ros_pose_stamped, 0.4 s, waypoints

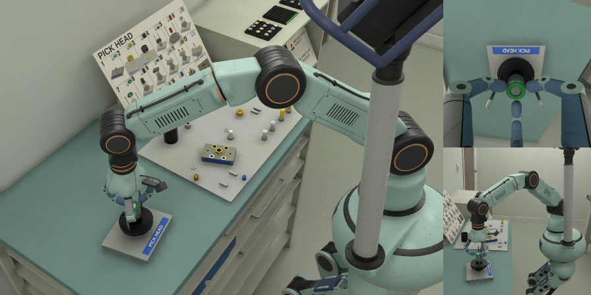R 371 507 112, 0 0 -100, 13 99 0, 36, tips 0 -28 132, 22 12 132, -23 12 132. Base. Camera -285 889 1041, 49 -52 -70, -72 -69 1
pose: {position: {x: 0.3710, y: 0.5068, z: 0.1123}, orientation: {x: 0.063, y: 0.998, z: -0.001, w: 0.000}}
gripper: {position: 0.0362}
thumb: {thumb_x: 0.0000, thumb_y: -0.0277, thumb_z: 0.1320}
index: {index_x: 0.0222, index_y: 0.0118, index_z: 0.1322}
middle: {middle_x: -0.0226, middle_y: 0.0118, middle_z: 0.1321}
base: {forward: 0.0000, left: 0.0000, turn_left: 0.000}

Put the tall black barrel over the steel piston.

pose: {position: {x: 0.3710, y: 0.5068, z: 0.1166}, orientation: {x: 0.063, y: 0.998, z: -0.001, w: 0.000}}
gripper: {position: 0.0428}
thumb: {thumb_x: 0.0000, thumb_y: -0.0312, thumb_z: 0.1339}
index: {index_x: 0.0270, index_y: 0.0153, index_z: 0.1342}
middle: {middle_x: -0.0271, middle_y: 0.0152, middle_z: 0.1341}
base: {forward: 0.0001, left: -0.0002, turn_left: 0.000}
